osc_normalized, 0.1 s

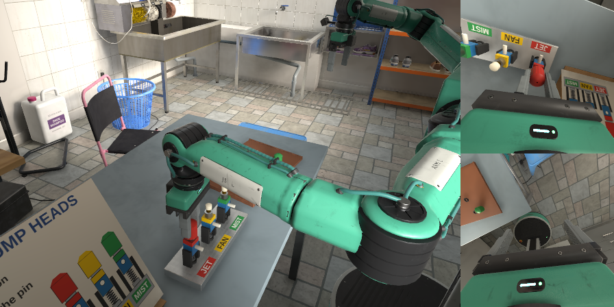R 549 -171 317, 0 0 -100, 0 -100 0, 110. L 450 681 132, 1 -1 -100, -36 93 -1, 29. Camera 30 1045 642, 56 -66 -50, -75 -66 3

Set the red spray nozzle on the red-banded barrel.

[0.000, 0.000, 0.000, 0.000, 0.000, 0.000, -1.00, 0.000, 0.000, 0.000, -0.004, 0.001, -0.004, 0.23]
